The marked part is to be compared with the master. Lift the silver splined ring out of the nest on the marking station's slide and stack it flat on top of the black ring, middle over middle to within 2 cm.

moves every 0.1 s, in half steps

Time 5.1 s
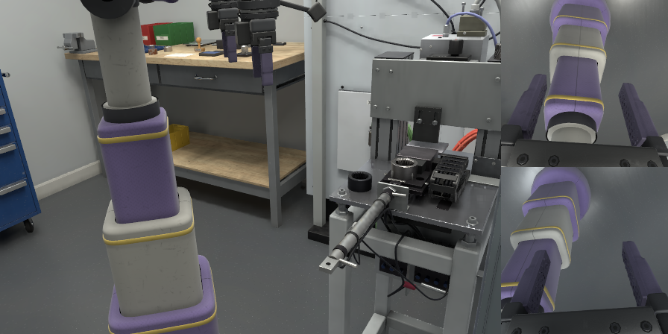C522 R502535439500600500517500402068e461475402 L485532487500600500518500402068e438491517

R498498502 L498498502
E498490
E494465
E489436
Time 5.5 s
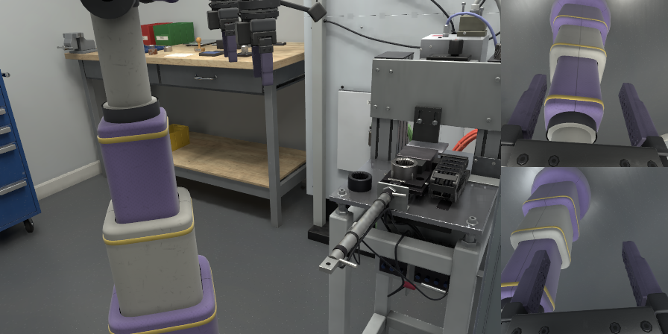C522 R502535439500600500517500402068e461475402 L486532487500600500517500402068e438491516

E485417
E486419
E490443
L496500502
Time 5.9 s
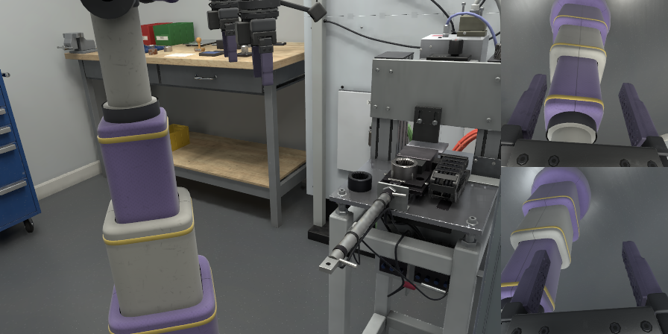C522 R502535439500600500517500402068e461475402 L486532487500600500517500402068e438491516

hold
hold
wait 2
R496498500
hold
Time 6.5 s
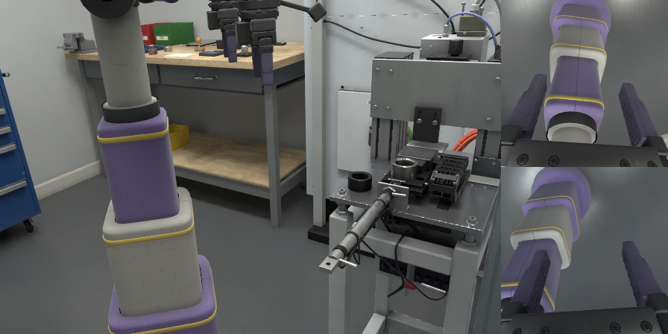C522 R502535439500600500517500402068e461475402 L485532487500600500517500402068e438491517

hold
L498502500
L498504500
Re504508500 L496506502e502510500
